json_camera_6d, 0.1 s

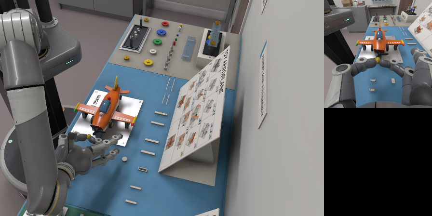R -240 96 964, 14 -43 89, 96 26 -3, 5, tips 0 -16 158, 30 97 175, 0 13 160, -30 96 176. Base. Camera 887, 7 -66 -75
{"arm": {"position": [-0.240, 0.096, 0.964], "rotation": [0.223, -0.865, -0.450, 0.964, 0.264, -0.029], "gripper": 0.005, "thumb": [0.000, -0.016, 0.158], "index": [0.030, 0.097, 0.175], "middle": [0.000, 0.013, 0.160], "ring": [-0.030, 0.096, 0.176]}, "base": [0.000, 0.000, 0.000]}

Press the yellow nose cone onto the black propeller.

{"arm": {"position": [-0.239, 0.100, 0.968], "rotation": [0.126, -0.783, -0.610, 0.975, 0.210, -0.069], "gripper": 0.000, "thumb": [0.000, -0.008, 0.154], "index": [0.030, 0.095, 0.176], "middle": [0.000, -0.002, 0.152], "ring": [-0.030, 0.096, 0.175]}, "base": [0.000, 0.000, 0.000]}
